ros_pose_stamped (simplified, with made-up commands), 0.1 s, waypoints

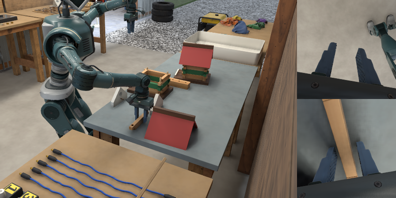R 420 -336 20, 0 -1 -100, -87 50 0, 35. L 368 376 282, -1 0 -100, -50 -87 0, 35. Base. Camera 364 -1481 736, 7 88 -47, 100 -6 4
right_pose: {position: {x: 0.4195, y: -0.3365, z: 0.0202}, orientation: {x: 0.501, y: -0.865, z: 0.004, w: 0.004}}
right_gripper: {position: 0.0347}
left_pose: {position: {x: 0.3681, y: 0.3757, z: 0.2823}, orientation: {x: 0.966, y: -0.259, z: -0.004, w: 0.001}}
left_gripper: {position: 0.0347}
base: {forward: 0.0000, left: 0.0000, turn_left: 0.000}

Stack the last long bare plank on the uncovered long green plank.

right_pose: {position: {x: 0.4197, y: -0.3364, z: 0.0208}, orientation: {x: 0.499, y: -0.867, z: 0.003, w: 0.004}}
right_gripper: {position: 0.0000}
left_pose: {position: {x: 0.3678, y: 0.3750, z: 0.2822}, orientation: {x: 0.966, y: -0.258, z: -0.002, w: -0.005}}
